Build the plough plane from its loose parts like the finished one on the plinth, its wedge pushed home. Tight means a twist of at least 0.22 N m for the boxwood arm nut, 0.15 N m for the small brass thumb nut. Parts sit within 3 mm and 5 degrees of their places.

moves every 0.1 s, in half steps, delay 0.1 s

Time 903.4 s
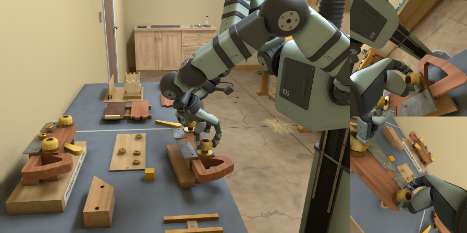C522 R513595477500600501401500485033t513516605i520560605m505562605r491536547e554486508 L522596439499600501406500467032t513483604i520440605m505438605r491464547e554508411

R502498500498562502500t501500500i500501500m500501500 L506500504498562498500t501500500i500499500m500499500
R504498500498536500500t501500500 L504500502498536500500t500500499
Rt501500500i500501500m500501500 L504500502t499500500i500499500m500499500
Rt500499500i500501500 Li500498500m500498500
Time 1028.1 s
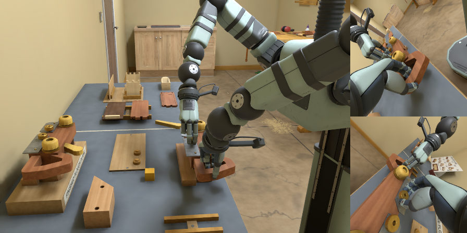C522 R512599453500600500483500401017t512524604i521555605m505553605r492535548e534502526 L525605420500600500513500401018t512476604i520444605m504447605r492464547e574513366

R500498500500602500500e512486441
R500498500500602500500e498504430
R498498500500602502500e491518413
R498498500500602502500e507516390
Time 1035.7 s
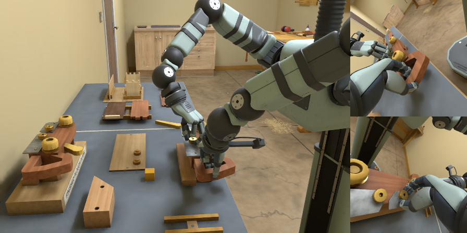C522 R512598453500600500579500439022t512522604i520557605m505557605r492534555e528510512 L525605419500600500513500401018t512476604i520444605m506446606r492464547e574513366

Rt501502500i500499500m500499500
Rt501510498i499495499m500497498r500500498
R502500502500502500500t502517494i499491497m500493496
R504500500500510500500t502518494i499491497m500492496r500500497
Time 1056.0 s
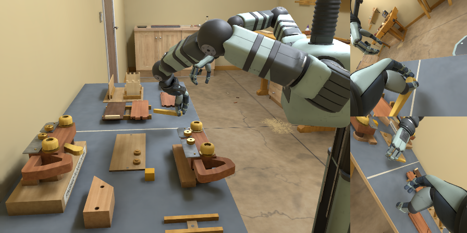C522 R528584561500600499405500468037t513514605i520564606m505564605r492533555e614521595 L507600514500600500440500420015t514475604i517451604m503443606r490448602e525524442

L512460403500512498500t499481493i500505498
L512460403500510500500t498481493m501513495
L512464401500510500500r501504498
L512472397500512498500
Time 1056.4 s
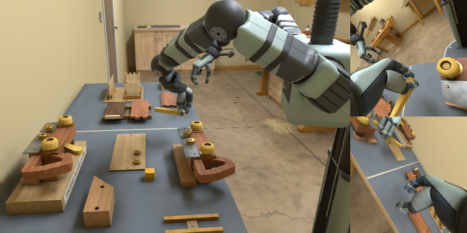C522 R528584561500600499405500468037t513514605i520564606m505564605r492533555e614521595 L509592494499600501433500426014t514474604i517452603m503443606r489448602e528512426

L511478396500512498500
L511482396498512500500e526476441
L512488405498510500500
L511490417500508500500t497481493i500503499r500503499
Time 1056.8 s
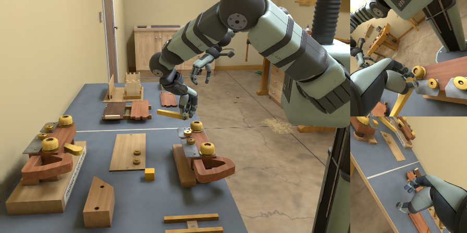C522 R528584561500600499405500468037t513514605i520564606m505564605r492533555e614521595 L511588472500600500427500432014t514474604i517452603m503444606r489448602e534505412

L508492438500508500500
L504494460
L503498482
hold
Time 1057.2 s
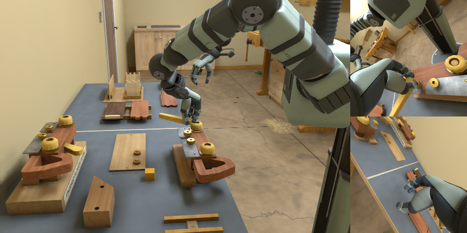C522 R528584561500600500405500468037t513514605i520564606m505564605r492533555e614521595 L512586460500600501424500435014t514474604i518452603m503444606r489448602e538502405

hold
hold
hold
Lt496482493i500502500r501504499
hold
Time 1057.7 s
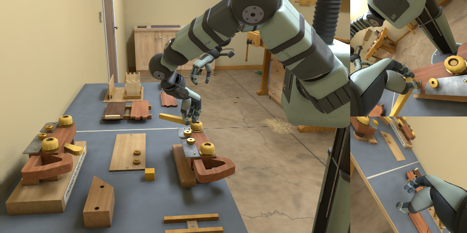C522 R528584561500600500405500468037t513514605i520564606m505564605r492533555e614521595 L512586460500600500424500435014t514474604i518452603m503444606r489448602e538502405

hold
hold
L502500498t496484495i499500500 B499500505
Lt496485495 B496501517
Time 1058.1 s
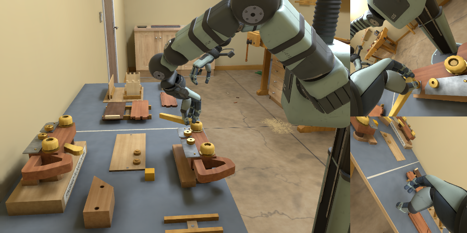C522 R528584561500600500405500468037t513514605i520564606m505564605r492533555e614521595 L512586460500600500424500435014t513474604i518452604m503443606r489448602e538502405

B493501535
Lt496485495i500499500m501512495 B490502551
Lt496486495 B488502560
B487503562
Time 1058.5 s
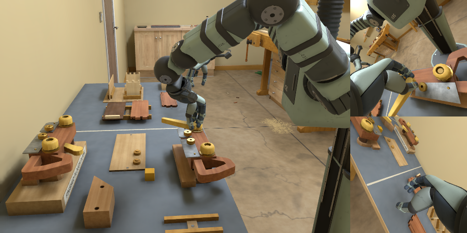C522 R522584552500600499409500459037t513514605i520564606m505564605r492533555e605521593 L516587449500600500431500428015t512475604i517452604m503444606r489448602e548502397

Lt497485495 B488502559
Lt497482494i500502500 B490502549
Lt498480493i500503499m501513495 B493501533
B497501515
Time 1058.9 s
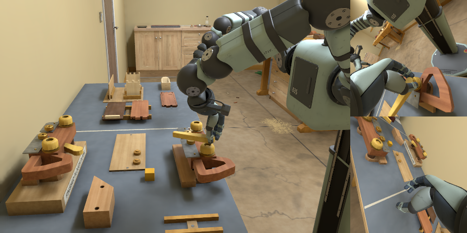C522 R515584531500600500417500444037t513514605i520564606m505564605r492533555e589521587 L527586429500600500444500417015t512475604i517451604m503444606r489448602e567502383

Lt498481494i500501500
Lt498482494
hold
Lt497484495i500500499m501511496
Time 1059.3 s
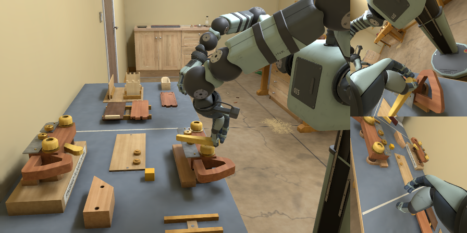C522 R514584528500600500419500442037t513514605i520564606m505564605r492533555e586521585 L528587427500600500446500416015t512475604i517452604m503444606r489448602e569502382

Lt497485495i500499500m501510496
Lt497486495m501511496
Lt497485495
Lt497484495i500501500
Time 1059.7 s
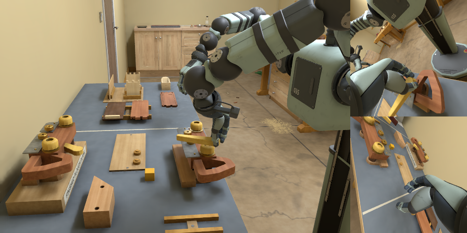C522 R514584528500600500419500442037t513514605i520564606m505564605r492533555e586521586 L528586427500600500446500416016t512475604i517451604m504444606r489448602e570502382

Li500506498r501504499
Lt498483494
Rt499498500i499503500m500497499 Li500504498
Rt499491501i497511501m499486491 Li500502499m500512495r500505498
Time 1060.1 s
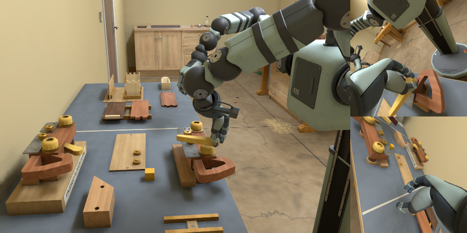C522 R514584528500600500419500442037t513514605i520564606m505564605r492533555e586521586 L528587427500600500446500416014t512476604i518453604m504444606r490447603e569502382

Rt500482500i496520500m499475475
Rt500479498i495521498m500477467
Rt500484497i495514497m501489472
Rt500491498m501497482
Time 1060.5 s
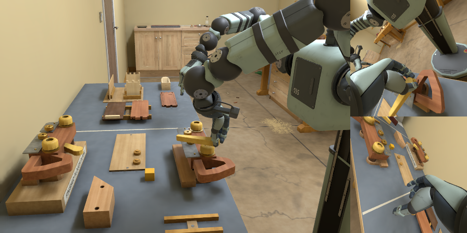C522 R514584528500600500419500442047t512502606i517579606m504543588r492533555e586521586 L528586427500600500446500416014t512475604i518453603m504444606r489448602e570502382

hold
Rm500499496
hold
hold
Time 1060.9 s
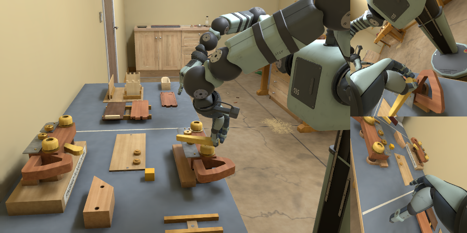C522 R514584528500600500419500442060t512489603i513589604m505536563r492533555e586521586 L528586427500600500446500416014t512475604i518453603m504444606r489448602e570502382

hold
Lt499482494
hold
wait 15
Lt499482494i499501500m500513495r501505498
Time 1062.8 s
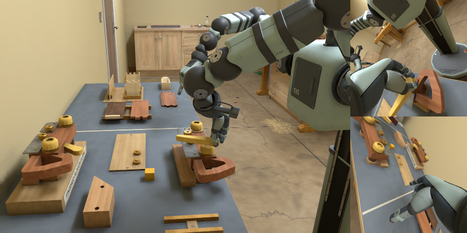C522 R514584528500600500419500442060t512489603i513589604m505536563r492533555e586521586 L528586427500600500446500416014t512475604i518453603m504444606r489448602e570502382

hold
hold
hold
hold
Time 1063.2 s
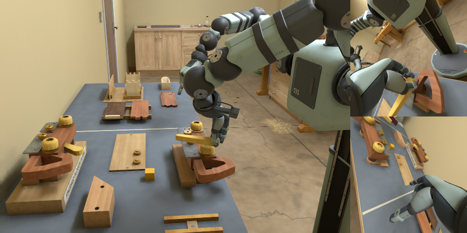C522 R514584528500600500419500442060t512489603i513589604m505536563r492533555e586521586 L528586427500600500446500416014t513475604i517453604m503444606r489448602e570502382

Lt499484495i500501500m502512495r501503499
hold
hold
Lt498485495i500500499m500511495
Lt501487496i500503499m499504500r500501500
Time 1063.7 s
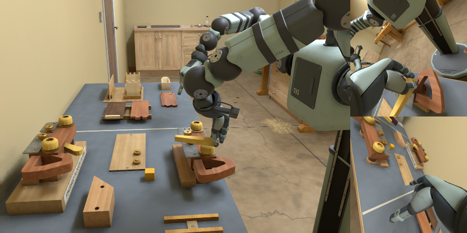C522 R514584528500600500419500442060t512489603i513589604m505536563r492533555e586521586 L528586427500600500446500416013t513475604i517453604m504445605r489448602e570502382

Lt501510504i501494502m499494504r500497501
Lt501511504m499495503
Li500495501m500496501
hold
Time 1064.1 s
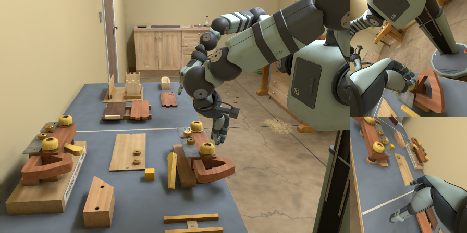C522 R514584528500600500419500442060t512489603i513589604m505536563r492533555e586521586 L528586427500600500446500416007t513469604i518449605m503450605r490448602e570502382

hold
hold
hold
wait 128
R499500490498500498500t500508502i500492502
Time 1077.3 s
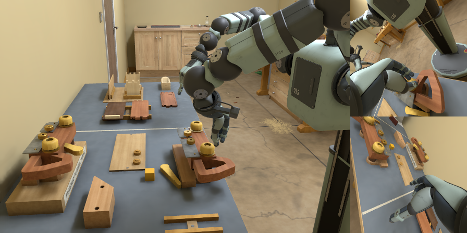C522 R514584528500600500419500442060t512489603i513589604m505536563r492533555e586521586 L528586427500600500446500416013t513473604i517448605m504448605r490448602e570502382

R491502477494500496500t500512502i500488502e477496491
R483506459490500493500t500514501i500486501e461494484
R473510444487500491500t500511500i500488500
R468512430483500489500t500509500i500490500
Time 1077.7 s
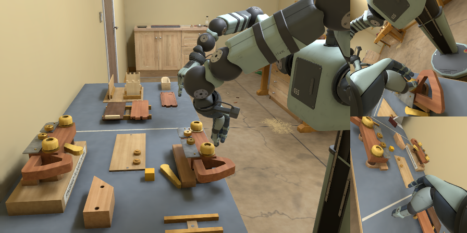C522 R512585524503600496419500442044t513500605i513577606m505536563r492533555e582520584 L528586427500600500446500416013t513473604i517448605m504448605r490448602e570502382

R467512422481502487500t500509500i500490500
R465512422479502487500t500504500i500495500
R465512422479500487500i500496500
R465514422479500487500t500502500
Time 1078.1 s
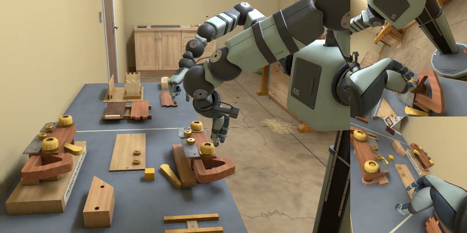C522 R505587510512598484418500443028t513510605i513566606m505536563r492533555e568516574 L528587427500600500446500416013t513473604i517448605m504448605r490448602e570502382

R465514422479502487500t500503500
R463514424479502487500t500504500
R463514424479502487500t500505499i500494499m500500499
R465514422481502487500t500502500i500500499
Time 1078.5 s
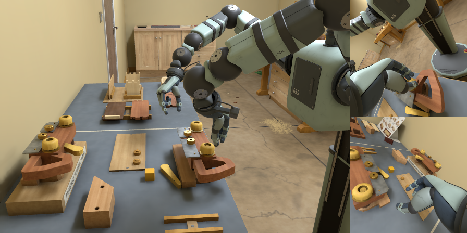C522 R496591491523592467418500443024t513513605i513564606m505536563r492533555e555519564 L528586427500600500446500416013t513473604i517448605m504448605r490448602e570502382

R465514422481502487500i500501500
R467514424481502489500
R468516428481502489500
R478518438483500491500
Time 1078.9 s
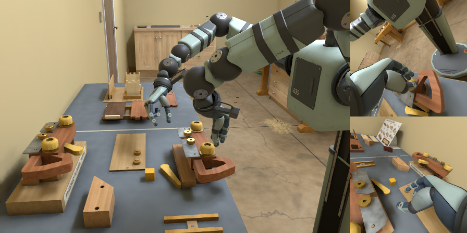C522 R488594473531583454417500444022t513515605i513563605m505536562r492533555e543526553 L528587427500600500446500416013t513473604i517448605m504448605r490448602e570502382

R487522451488500493500
R498528466494502496500
R507532476
R511534485
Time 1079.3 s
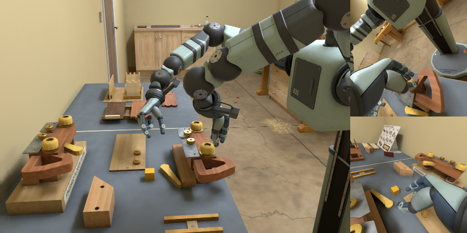C522 R484599462536577447417501444022t513515605i513564605m505536562r492533555e537534545 L528587427500600500446500416013t513473604i517448605m504448605r490448602e570502382

R513534485
R513534485
R513534487
R513532487
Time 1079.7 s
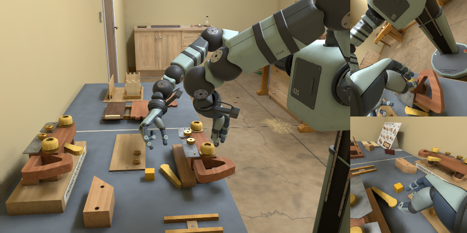C522 R486607458536577447417501445022t513515605i513564605m505536562r492533555e536538542 L528586427500600500446500416013t513473604i517448605m504448605r490448602e570502382

R511526487
R509518491
R506510496498500500500
R504504498
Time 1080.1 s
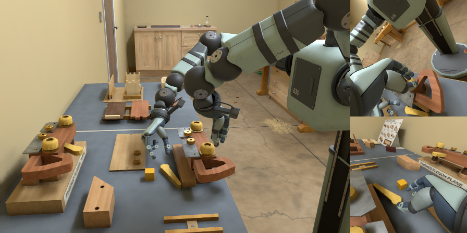C522 R488613456536577447417501445022t513515605i513564605m505536562r492533555e534541540 L528587427500600500446500416013t513473604i517448605m504448605r490448602e570502382

hold
hold
hold
R504502498
R506506496
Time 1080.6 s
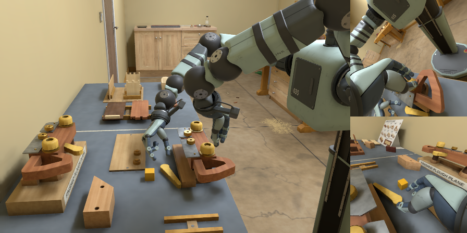C522 R488614455536576446417500445022t513515605i513564605m505536562r492533555e534542540 L528586427500600500446500416013t513473604i517448605m504448605r490448602e570502382

R510510493
R513514489
R513516489
R508516493500500502500
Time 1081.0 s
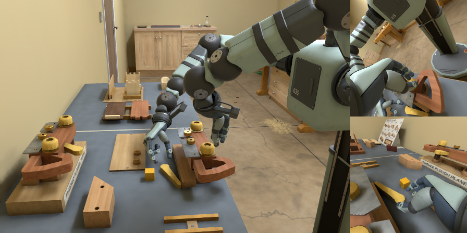C522 R490615454536576446417500445022t513515605i513564605m505536562r492533555e534543539 L528586427500600500446500416013t513473604i517448605m504448605r490448602e570502382

R506516496
R504514498
R502512498
R502512498
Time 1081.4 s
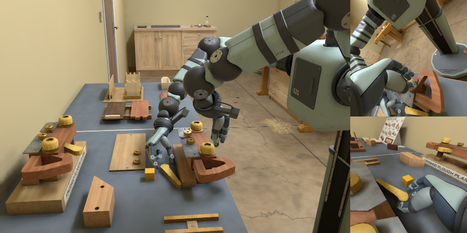C522 R491620452535577446417500445022t513515605i513564605m505536562r492533555e533546538 L528587427500600500446500416013t513473604i517448605m504448605r490448602e570502382

R504510500
R502506500t500503500i500498500
Rt500506500i500495500
R502500500500498500500t499510500i500492500
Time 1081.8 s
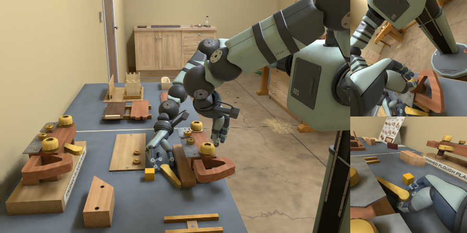C522 R491622452535577446417499445022t513515605i513563605m505536562r492533555e533547537 L528586427500600500446500416013t513473604i517448605m504448605r490448602e570502382

R502500500t499506500i500495500m500500501
R502500500500498500500t499506500i500495500
Rt499505498i500495499
Rt499510497i501490497m500500498r500500498
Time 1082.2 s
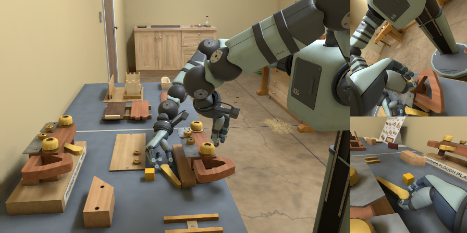C522 R491622452536577447417500444014t514521605i513559606m505536562r492533555e533547537 L528586427500600500446500416013t513473604i517448605m504448605r490448602e570502382

Rt500514496i502487496m500500497
Rt499509498i501491498r500500497
Rt500508498i501493499m500500497
Rt499507499i500495499r500500498
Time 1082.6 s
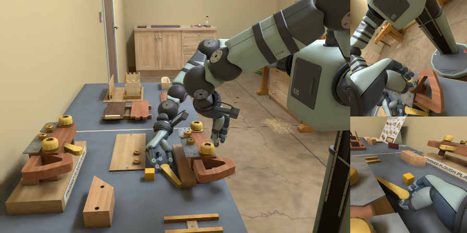C522 R491622452536577447418500443013t514521605i513557605m505536560r492534553e533547537 L528587427500600500446500416013t513473604i517448605m504448605r490448602e570502382

Rm500500497r500500498
R502496500502498500500t499508498i501493498r500500498
R500492500t500509498i502491498m500500497r500500498
R498484500504500504500t500508498i501492498r500500498
R498474500508502506500t500505499i500494499m500501498r500501499
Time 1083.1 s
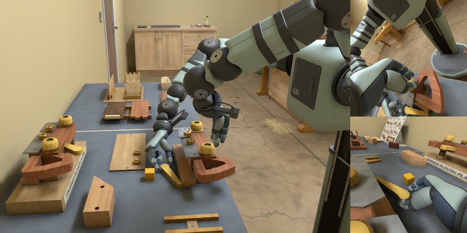C522 R491621452537577448418500443013t513522605i513558605m505536556r492534550e533546537 L528587427500600500446500416013t513473604i517448605m504448605r490448602e570502382

R498464498513500511500
R498456498519500513500i501494499m500501500r500501500e503452486
R496450498525500518500m500500501
R496446498529498520500
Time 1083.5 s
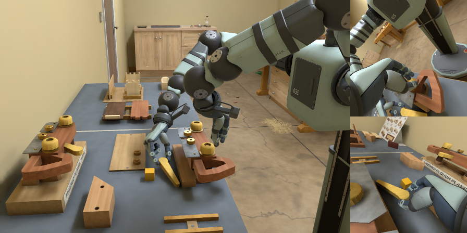C522 R490615452531584455418500443013t513521605i512558605m505537554r492535549e534538535 L528586427500600500446500416013t513473604i517448605m504448605r490448602e570502382

R498442502531496522500
R499440508529494522500
R501440516529494522500
R501442520529492522500
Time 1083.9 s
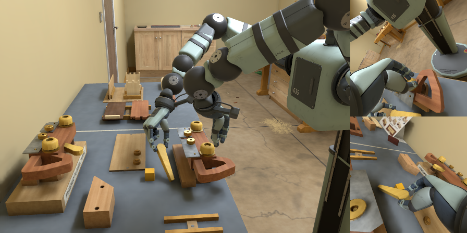C522 R488603453518595475419500441013t513521605i513558605m505537555r492535549e537522529 L528587427500600500446500416013t513473604i517448605m504448605r490448602e570501382

R503446522527488524500
R504452524525486524500
R504464530523484523500
R506478532518482525500
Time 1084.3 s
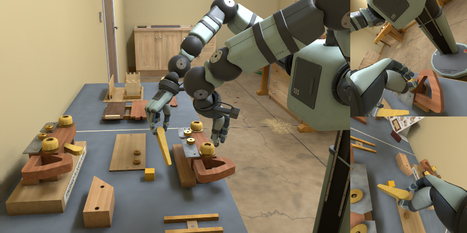C522 R488592458502600496424499435013t513521605i513558605m505537555r492535549e543509526 L528587427500600500446500416013t513473604i517448605m504448605r490448602e570501382

R508488537516478525500
R507494541514474525500e512492531
R507496541512474525500
R509498541512474525500
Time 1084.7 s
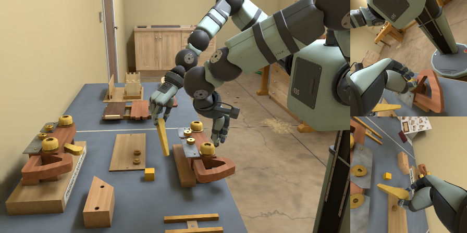C522 R488588466483598508437495423013t513521605i513558605m505537555r492535549e548504530 L528587427500600500446500416013t513473604i517448605m504448605r490448602e570502382

R509496541512474525500t501506499
R509498541512474525500
R509498541512474525500
R509498541512474525500
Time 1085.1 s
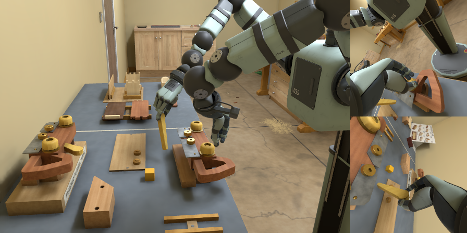C522 R489588475463592512454493411013t513521605i513558605m505537555r492535549e551502537 L528586427500600500446500416013t513473604i517448605m504448605r490448602e570502382

R507498541512476525500
R507500541512476525500
R507498541512474527500
R507498541512474527500
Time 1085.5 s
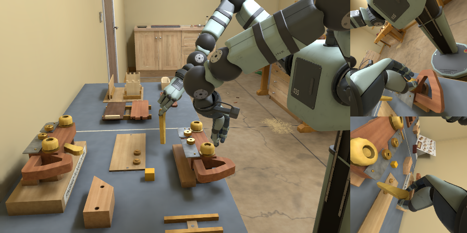C522 R490588483444582511473495404013t513521605i513558605m505537555r492535549e554503546 L528586427500600500446500416013t513473604i517448605m504448605r490448602e570502382

R507504541510474527500
R506508538506474528500
R504512538504476528500
R504516538500478530500
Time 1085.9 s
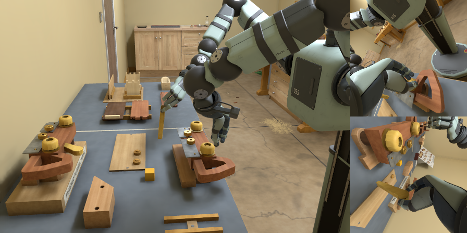C522 R491588491427568504493498400013t513521605i513558605m505537555r492535549e558508558 L528586427500600500446500416013t513473604i517448605m504448605r490448602e570502382

R502516536498476532500
R502518536498476530500
R500516532500478528500
R500514528500482526500
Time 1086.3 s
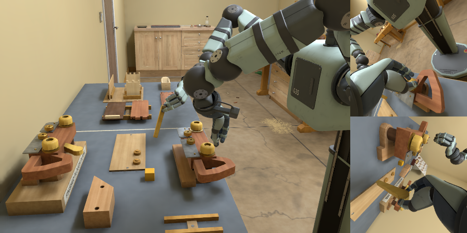C522 R491592499415551490510498401013t513521605i513558605m505537555r492535549e560520570 L528586427500600500446500416013t513473604i517448605m504448605r490448602e570502382

R501510520499486520500
R503506512499490512500
R504502504
hold
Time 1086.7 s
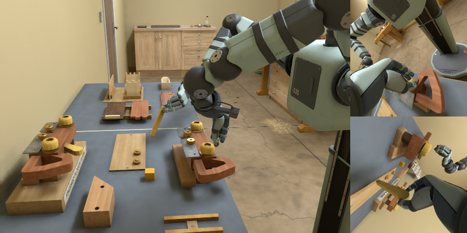C522 R490594503410539481521500402013t514521605i513558605m505537555r492535549e562527575 L528586427500600500446500416013t513473604i517448605m504448605r490448602e570502382

hold
hold
hold
R502500500
